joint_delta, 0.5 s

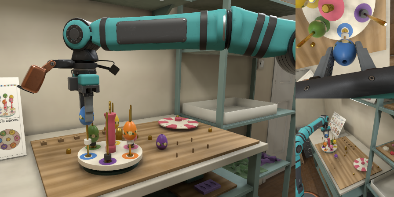R joints -63 10 81 0 89 -45, 377 620 169, 0 0 -100, -95 -31 0, 41. Base. Camera -261 583 318, 96 -22 -16, -22 -98 1

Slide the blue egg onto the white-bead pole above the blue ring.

R500498552500450500495 B500500500
